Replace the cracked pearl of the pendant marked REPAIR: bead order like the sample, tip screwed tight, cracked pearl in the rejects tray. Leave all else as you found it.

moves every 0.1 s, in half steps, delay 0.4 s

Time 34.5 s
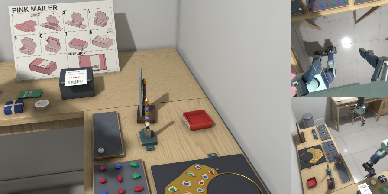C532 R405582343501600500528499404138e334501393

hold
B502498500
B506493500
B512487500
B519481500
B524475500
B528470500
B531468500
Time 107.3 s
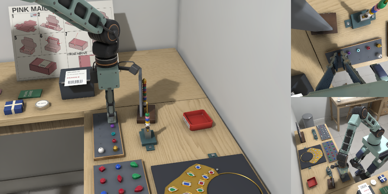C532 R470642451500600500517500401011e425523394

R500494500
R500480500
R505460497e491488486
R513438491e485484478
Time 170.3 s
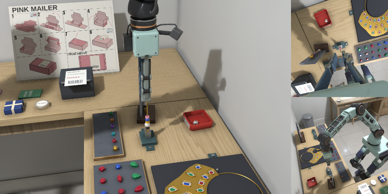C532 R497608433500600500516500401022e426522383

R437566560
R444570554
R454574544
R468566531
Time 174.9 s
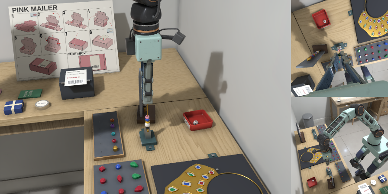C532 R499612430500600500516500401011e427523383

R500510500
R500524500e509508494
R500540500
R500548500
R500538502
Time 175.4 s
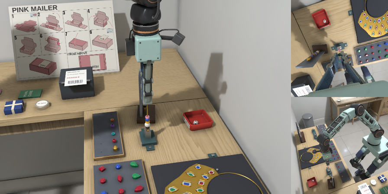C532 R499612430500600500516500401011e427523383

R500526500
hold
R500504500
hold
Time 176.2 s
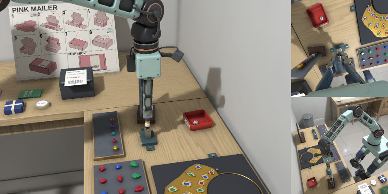C532 R499623430500600500516500401011e430526382

hold
R500498500
R500486500
R500470500
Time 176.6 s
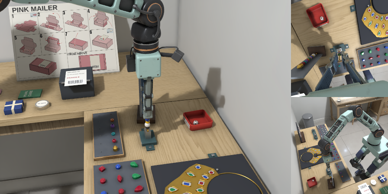C532 R499623430500600500516500401020e430526382

R500446500
R496432503
R484438511
R468456523
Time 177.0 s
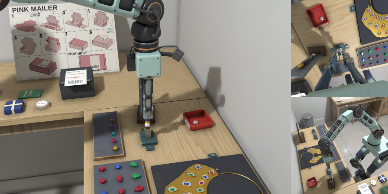C532 R499623430500600500516500401022e430526382

R452486534
R441516541
R437544543e486490509
R436560546
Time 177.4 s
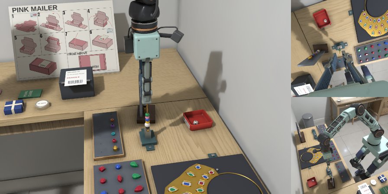C532 R497609432500600500516500401022e426522383

R437570543
R441574541
R453576532
R464574524
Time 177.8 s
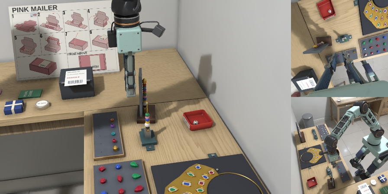C532 R485611440500600500516500401022e421518385

R478556515
R491536506
R498518500
hold
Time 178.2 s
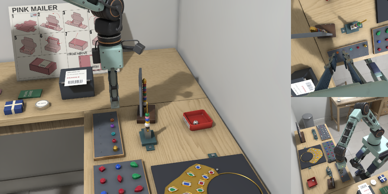C532 R473627449500600500516500401022e421519390

hold
R500512500
R500526500
R500528500
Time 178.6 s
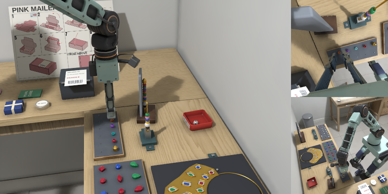C532 R470637451500600500516500401022e423521392

R500520500
R500510500
hold
hold
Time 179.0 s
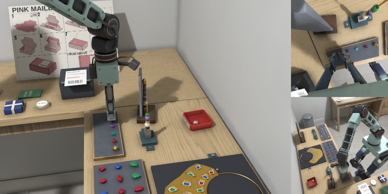C532 R470639451500600500516500401022e424522393

R500500500500500500484
hold
hold
hold
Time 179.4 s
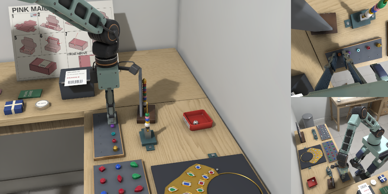C532 R470642451500600500516500401022e425523393

hold
hold
R500496500
R500484500
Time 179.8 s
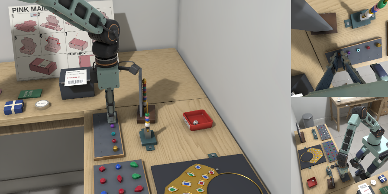C532 R470642451500600500516500401011e425523393

R502468498e493490487
R509444494
R522426485
R534418477
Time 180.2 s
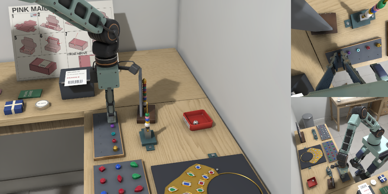C532 R470641451500600500516500401011e425523393

R545416468
R552420465
R557426462
R565432456
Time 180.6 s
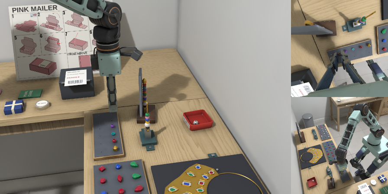C532 R472630449500600500516500401011e422520390

R568446451
R565476456
R556502462
R536524476e526522489
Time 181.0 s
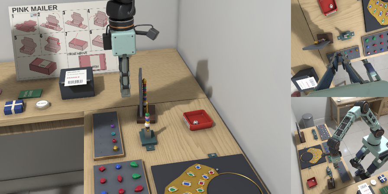C532 R485610440500600500516500401011e420518386

R514534489
R504532497
R500520500
R500510500
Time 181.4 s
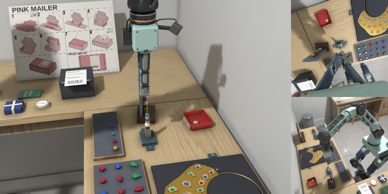C532 R498606431500600500516500401011e425521383

hold
hold
hold
R500508500
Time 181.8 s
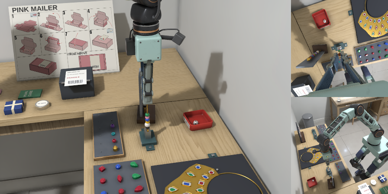C532 R499612430500600500516500401011e428524382

R500518500
R500530500
R500536500
R500530500
R498520500
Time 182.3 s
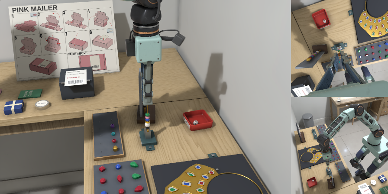C532 R499613430500600500516500401011e428524382

R500510500
hold
hold
hold
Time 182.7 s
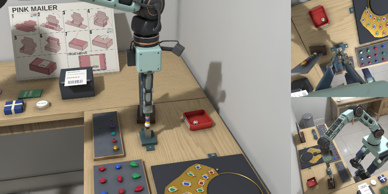C532 R499620430500600500516500401011e430525382

R500500500500500500511
hold
hold
hold
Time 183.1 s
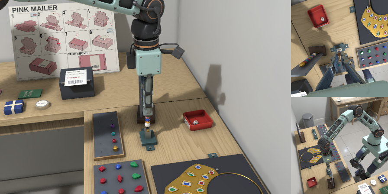C532 R499621430500600500516500401011e430526382

R500490500
R500474500
R498454502
R495436503
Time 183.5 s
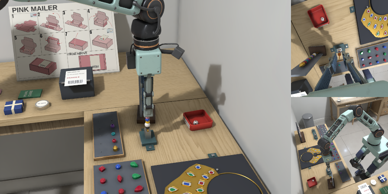C532 R499621430500600500516500401022e430526382

R479438508
R457460517
R438498527
R431534531
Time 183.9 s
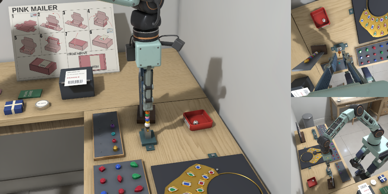C532 R499614431500600500516500401022e429524382

R432562528
R434578526e493496504
R440586525
R455584519
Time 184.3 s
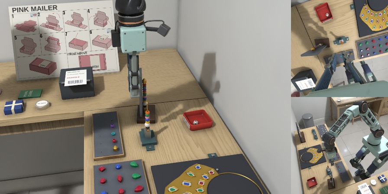C532 R488608435500600500516500401022e421518383

R468576513
R485556505
R494532501
R498514500
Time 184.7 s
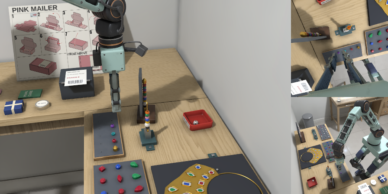C532 R475626441500600500516500401022e419517385

R500502500
hold
hold
R500512500
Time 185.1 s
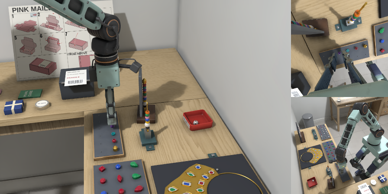C532 R472636442500600500516500401022e422519387

R500524500
R500526500
R500520500
R500510500
R500504500
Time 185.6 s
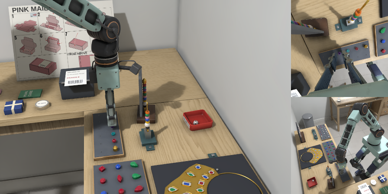C532 R472638442500600500516500401022e422520387

hold
hold
R500500500500500500484
hold
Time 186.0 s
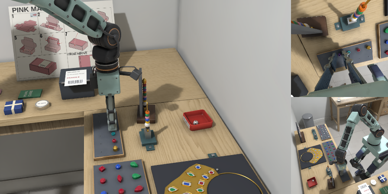C532 R472642442500600500516500401022e424521388

hold
hold
hold
hold
R500498500
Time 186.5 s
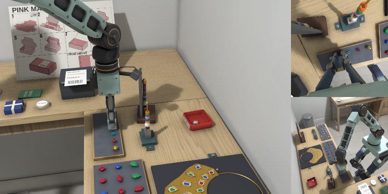C532 R472642442500600500516500401012e424521388

R502486500
R502470500
R507446496
R517426492
R528416488e484484481
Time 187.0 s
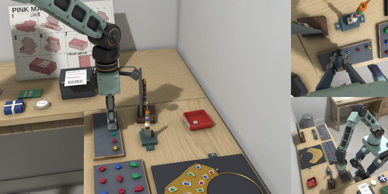C532 R472642442500600500516500401011e424521388

R540414486e492492481
R549414480
R554420477
R564430475
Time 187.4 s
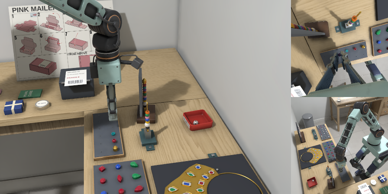C532 R473633442500600500516500401011e420518386

R570446471
R568476472
R556508476
R536528485
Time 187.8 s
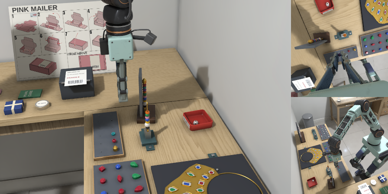C532 R483612437500600500516500401011e419516383

R515534495
R502528500
R500520500
hold
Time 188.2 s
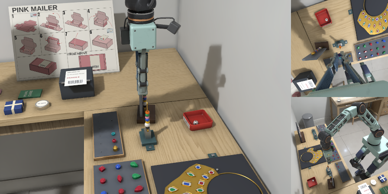C532 R497606431499600500516500401011e426522382

hold
R500500500
hold
R500504500
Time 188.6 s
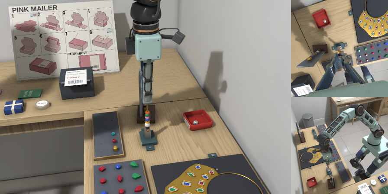C532 R499612431500600500516500401011e428523383

R500516500
R500528500
R500532500
R500528500
R500518500
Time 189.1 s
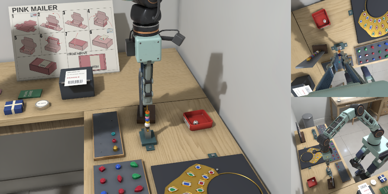C532 R499613430500600500516500401011e428524383

hold
hold
R500498500500500500511
hold
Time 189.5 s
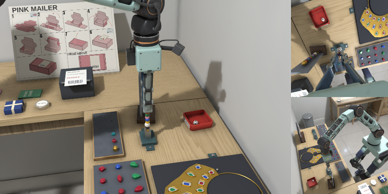C532 R499619430500600500516500401011e429525383

R500500500
hold
R500498500
R500484500
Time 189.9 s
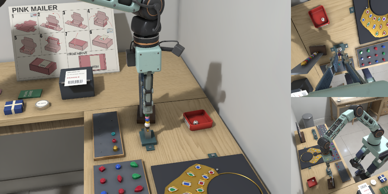C532 R499619430500600500516500401019e429525383

R500468500e494494493
R494450501
R486442501
R464456503
R444482505
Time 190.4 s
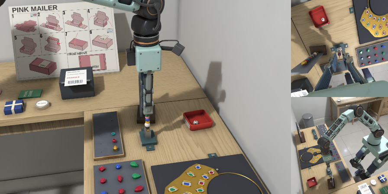C532 R499618431500600500516500401022e429525383

R434520507
R432552508
R438576505
R445584503
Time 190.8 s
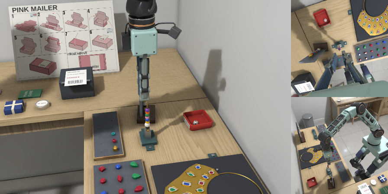C532 R495607431500600500516500401022e424520382

R458586504
R468580504e519514502
R482562502
R494540499
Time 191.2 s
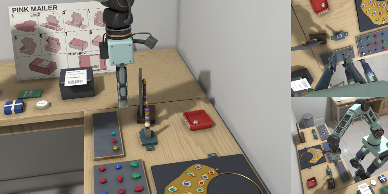C532 R481617432500600500516500401022e417515381

R496520501
hold
hold
hold
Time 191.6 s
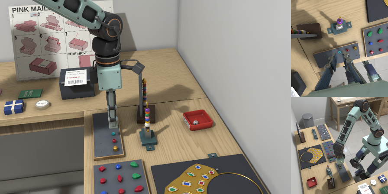C532 R474634433500600500516500401022e420517382

R502512500
R502526500
R500528500
R498520500
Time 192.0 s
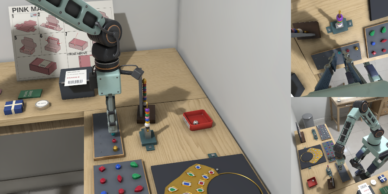C532 R473637433500600500516500401022e421518382

R498510500
hold
hold
R500500500500500500484
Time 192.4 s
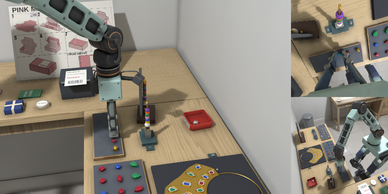C532 R473641433500600500516500401022e423519383

hold
hold
hold
hold
hold
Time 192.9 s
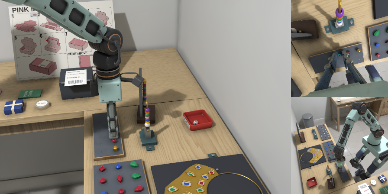C532 R473642433500600500516500401020e423520383

R500498500
R500486500
R502470500
R506448499
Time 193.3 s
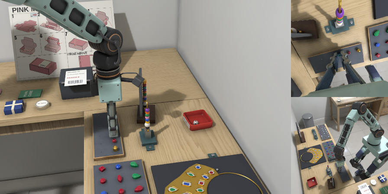C532 R473642433500600500516500401011e423520383

R512430500
R524418499
R534412497
R542412497e498498490
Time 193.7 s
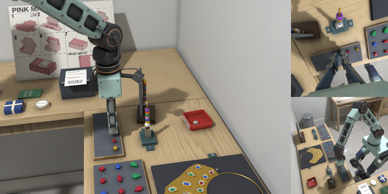C532 R474637433500600500516500401011e422519383

R550416496
R562430493
R570446494
R566480495
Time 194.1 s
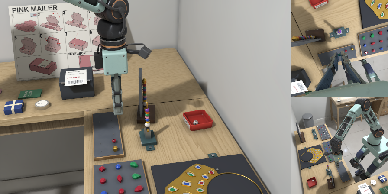C532 R479619433500600500516500401011e417515381

R556512495
R534530497
R514532499
R502526500
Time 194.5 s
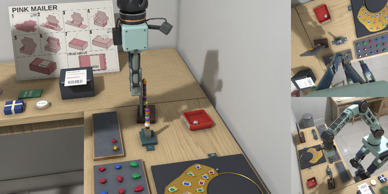C532 R493604431500600500516500401011e421518381

R500520500
hold
R500504498
hold
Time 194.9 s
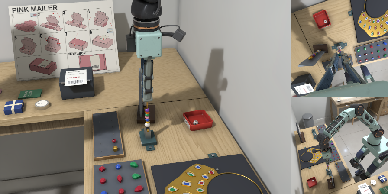C532 R499610431500600500516500401011e428523382

R500500500
hold
R500510500
R500520500
